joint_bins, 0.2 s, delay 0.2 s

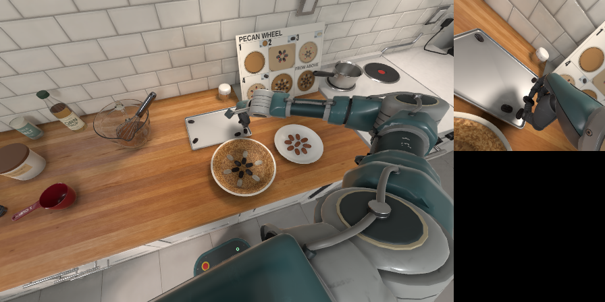R joints 59 69 -81 108 38 -53 62, 539 -296 50, 1 -2 -100, 99 -11 1, 4, tips 18 33 107, 18 60 108, 7 45 65, -10 41 58, -22 41 52. Torso joints 819. Base. Head -24 58. Camera 117 -34 616, 48 -21 -85, -41 -91 0

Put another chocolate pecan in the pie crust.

115 150 122 160 104 138 114 0 128 128 128 128 128 128 128 128 128 128 128 128 128 128 128 128 128 128 128 128 128
